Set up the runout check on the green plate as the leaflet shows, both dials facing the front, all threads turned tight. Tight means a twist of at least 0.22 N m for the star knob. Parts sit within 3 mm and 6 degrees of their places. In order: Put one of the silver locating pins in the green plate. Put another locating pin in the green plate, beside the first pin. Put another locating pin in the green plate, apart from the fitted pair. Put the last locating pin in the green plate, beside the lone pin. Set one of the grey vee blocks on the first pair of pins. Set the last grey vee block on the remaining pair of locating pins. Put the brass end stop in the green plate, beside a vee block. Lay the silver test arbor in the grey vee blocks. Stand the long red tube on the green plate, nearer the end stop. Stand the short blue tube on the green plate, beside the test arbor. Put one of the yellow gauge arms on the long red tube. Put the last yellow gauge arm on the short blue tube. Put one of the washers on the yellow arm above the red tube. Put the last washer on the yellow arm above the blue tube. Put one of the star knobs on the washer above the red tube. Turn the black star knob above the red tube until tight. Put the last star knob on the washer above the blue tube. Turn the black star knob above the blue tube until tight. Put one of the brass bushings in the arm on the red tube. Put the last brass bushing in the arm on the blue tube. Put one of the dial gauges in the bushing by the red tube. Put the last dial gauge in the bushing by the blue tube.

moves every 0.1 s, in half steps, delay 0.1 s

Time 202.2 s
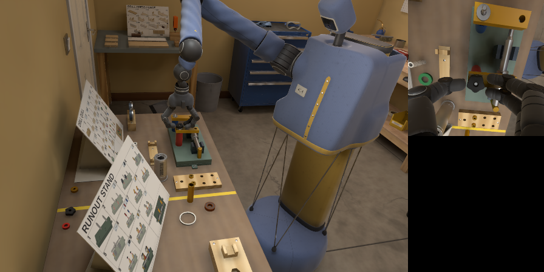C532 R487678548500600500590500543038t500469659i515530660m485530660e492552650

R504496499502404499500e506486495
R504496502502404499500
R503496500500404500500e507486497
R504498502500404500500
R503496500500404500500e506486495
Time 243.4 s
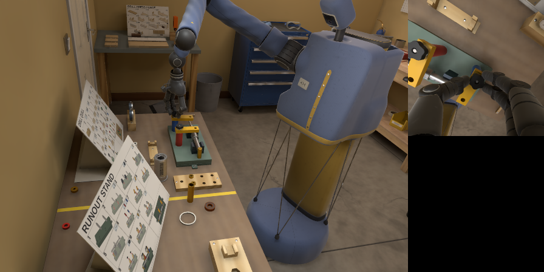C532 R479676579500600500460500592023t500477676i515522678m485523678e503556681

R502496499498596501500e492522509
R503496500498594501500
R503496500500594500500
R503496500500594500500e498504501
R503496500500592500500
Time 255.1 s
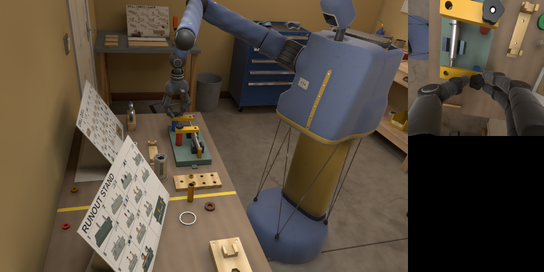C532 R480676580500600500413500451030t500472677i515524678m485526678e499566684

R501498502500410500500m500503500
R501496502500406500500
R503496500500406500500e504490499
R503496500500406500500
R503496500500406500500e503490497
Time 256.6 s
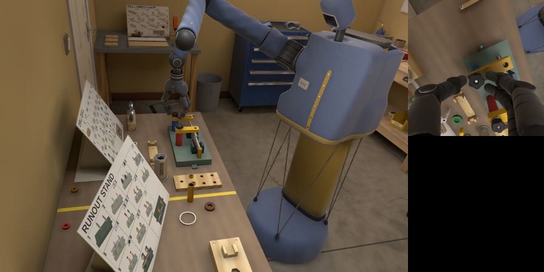C532 R479676580500600499600500499037t500469677i515529678m485529678e503556682

R503496497500402500500e505484491
R503498497500402500500
R503496497500402500500
R504498499500400500500e505484491
R504496499500400500500
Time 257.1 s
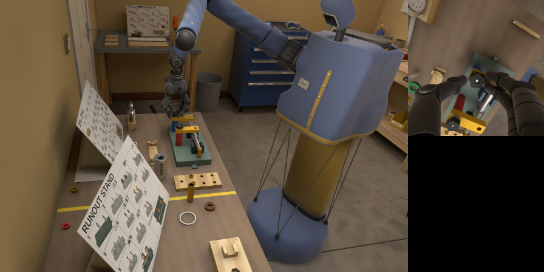C532 R479676580500600499568500574037t500469677i515529678m485529678e504551679

R503494497500402500500e508482491
R504496499500402500500
R504498499500402500500e507484489
R504496499500400500500
R504496499500402500500e508482491
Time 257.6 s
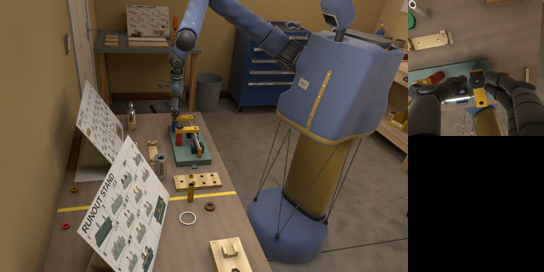C532 R479676579500600500472500596037t500469677i515529678m485529678e507546677

R506498501500402500500
R504496502500402500500t500501500m500498500e508482491
R503496500500400500500t500505499i500497500m500496499
R503496500500416500500t500502499i500499500m500498499
R503496500500456500500t500500501i500499500m500499500
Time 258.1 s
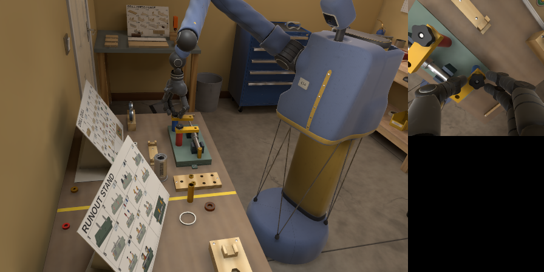C532 R480676580500600500411500545033t500472676i515528678m485527678e510540674

R503496500500488500500t500499501m500501501
hold
Rt500506500i500496500m500495500
hold
Rt500505500i500496501m500494500
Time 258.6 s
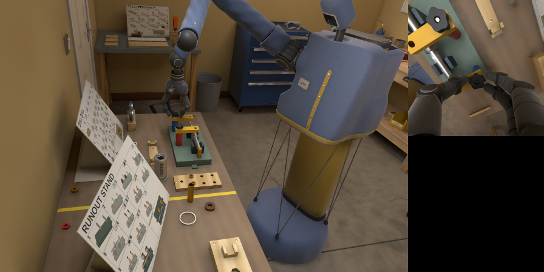C532 R480676580500600500406500534028t500475677i515525678m485525678e510540674

Rt500500499i500496501m500499500
Rt500503499i500499500m500497499
Rt500508497i500497498m500494497
Rt500512496i500495497m500491497
Rt500510497i500496498m500493498
R502496499500514500500
R502496499500552500500i500497499e486528511
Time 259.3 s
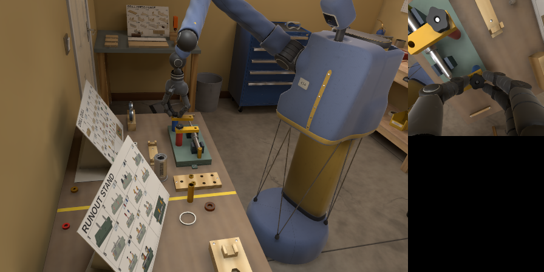C532 R480676580500600500406500535024t500476676i515522677m485524678e510540674

R502496499498584501500m500492498
R500496500498596501500i500496499
R500496500501598502500t500511496i500495498m500491497e487524506
R502496499500600500500t500512496i500494498m500490497
R502496499500598500500e489522506
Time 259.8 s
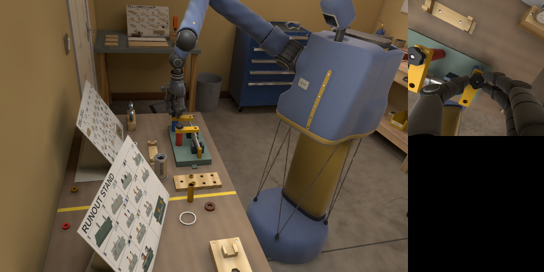C532 R479676579500600499460500592024t500477676i515522677m485524678e506548678

R503496500500598500500
R503496500501598502500
R504496502501598502500e489522506
R504496502500598500500
R506496501500598500500e491520508
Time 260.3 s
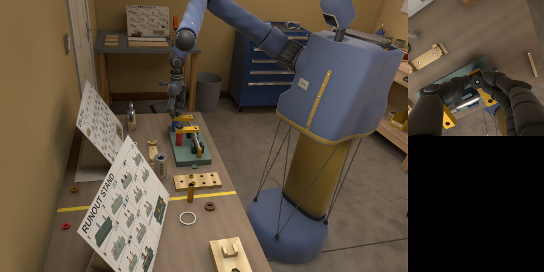C532 R479676580500600500549500587024t500477677i515522677m485524678e504553680

R506496501500598500500
R506496501500598500500e492520506
R506496501500598500500
R507496499501598502500
R506496498500598500500e493520503
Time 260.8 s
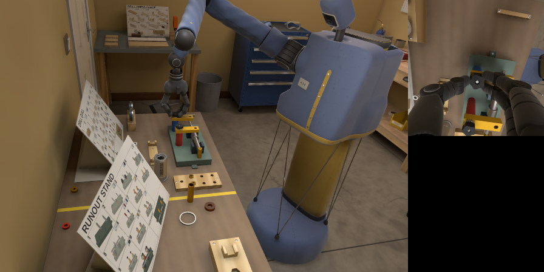C532 R478676580500600499599500514024t500477677i515522677m485523678e502558682

R506496498500598500500
R506496498500598500500e493518503
R506496498500598500500
R507496497500596500500e494518505
R506496495498594501500e495516504
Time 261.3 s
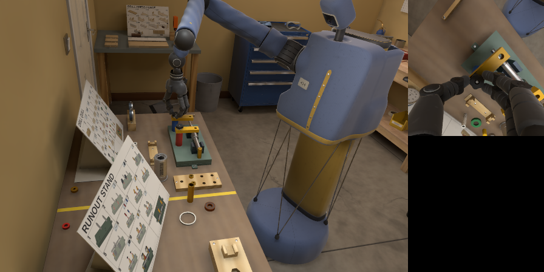C532 R479676581500600500564500423023t500476677i515522677m485523678e501562684

R506496495498594501500i500496499e494516502
R506496495500594500500e493518503
R505496496500594500500e493518501
R503496495500594500500
R503496495498592501500e494518502
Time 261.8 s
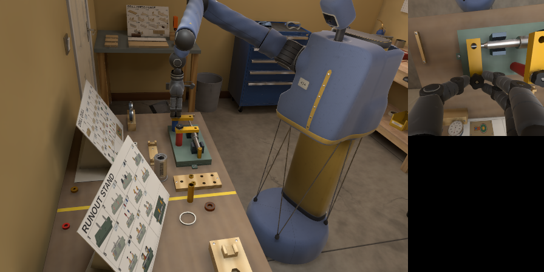C532 R479676581500600500490500401023t500476677i515522677m485523678e499566684

R503496495498592501500
R503494495498594501500e496514501
R503496495500594500500
R503496495500594500500
R503494495498588501500e497514503
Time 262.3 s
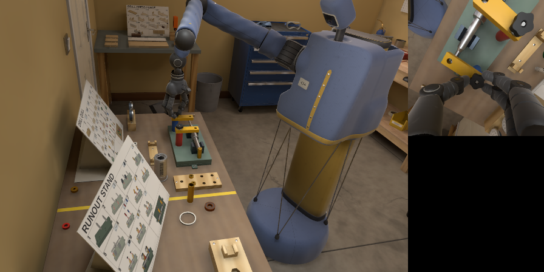C532 R480676580500600500417500444023t500476677i515522677m485523678e498569685

R502496496498554501500
hold
R503494497500502500500
hold
hold
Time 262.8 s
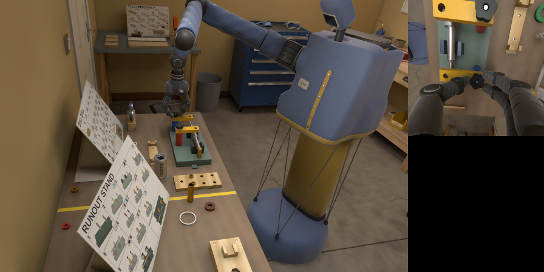C532 R480676580500600500403500475023t500477677i515522677m485523678e498570685

R503496497498496501500t500509497i500497500m500493498e502494499
R503496497498490501500t500503499i500499500m500497499e506482498
R502496499500474500500t500499500i500501500m500501500e508474494
R502496499500456500500t500498500i500502500m500502500
R502496499500434500500t500497500i500503500m500503500e504488499
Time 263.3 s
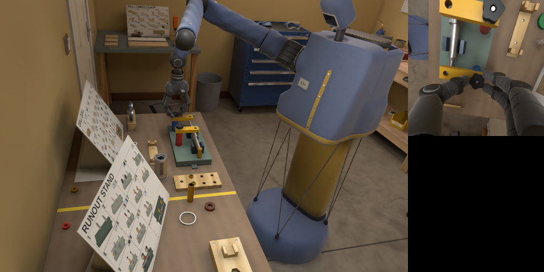C532 R480676580500600499410500457027t500474677i515523678m485525678e499565684

R501496502500414500500t500497500i500505500m500504500
R503496500500406500500t500495500m500504500e504488499
R504498502500406500500i500504500
R503496500500406500500e503490495
R500496500500404500500
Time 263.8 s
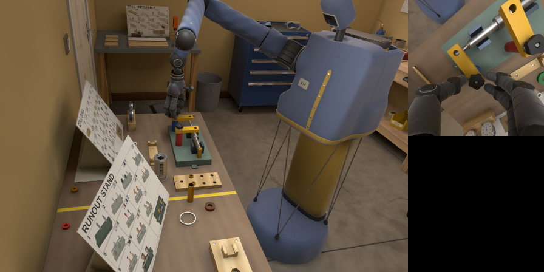C532 R480676580500600499481499402038t500469677i515529678m485530678e501561684

R500496500500406500500e503488495
R503498500500410500500t500501500
R503496500501412502500e497506500
R503498500501410502500
R500498500500408500500e502494496
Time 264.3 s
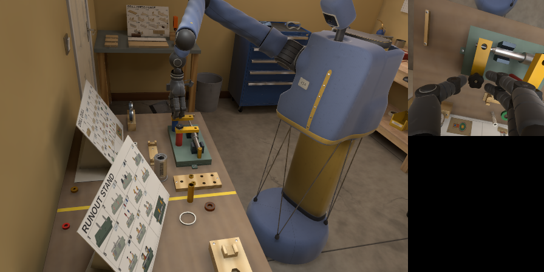C532 R479676580500600499562500422038t500469677i515529678m485530678e501560683

R502496499502406499500
R503494497500404500500
R502496499500404500500e505488493
R500498500500406500500
R503496497500406500500e505484491
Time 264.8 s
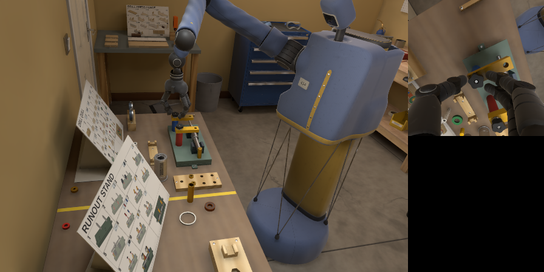C532 R479676580500600499600500499038t500469677i515529678m485530678e503555681

R503496497500406500500
R503496497500406500500e505486491
R502498499500404500500
R502496499500404500500e507484492
R504496499500404500500
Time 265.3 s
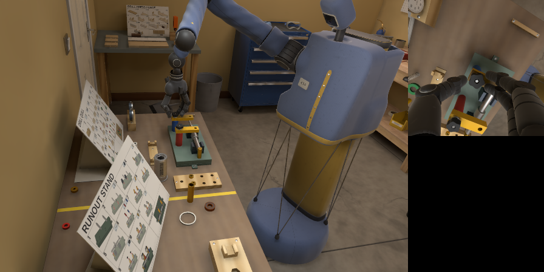C532 R479676580500600500570500572038t500469677i515529678m485530678e505550679

R506496498500402500500e507484492
R504498499500400500500
R503496497500400500500e508482491
R504496499500402500500
R504496499500402500500e508480491
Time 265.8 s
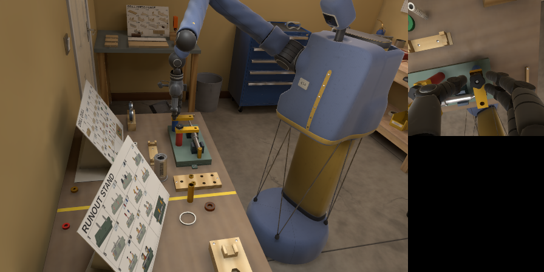C532 R479676579500600500484500599038t500469677i515529678m485530678e508545676

R504498502500400500500
R504496499500400500500t500502500m500499500e510480490
R503498500500402500500t500503499i500499500m500498499
R503496500500404500500t500507498i500496499m500495499
R504496502500424500500t500500499i500498500m500499500
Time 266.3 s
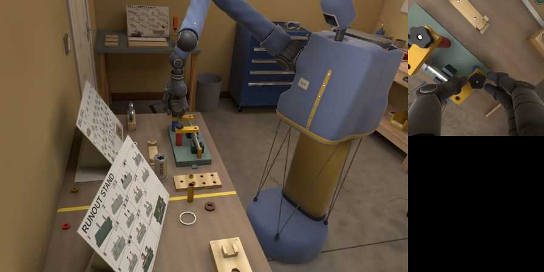C532 R480676580500600500408500540031t500474676i515527677m485527678e511539673

R504496499500460500500t500498500
Rt500497501
hold
Rt500506500i500493500m500493500
Rt500502500i500499500m500498500
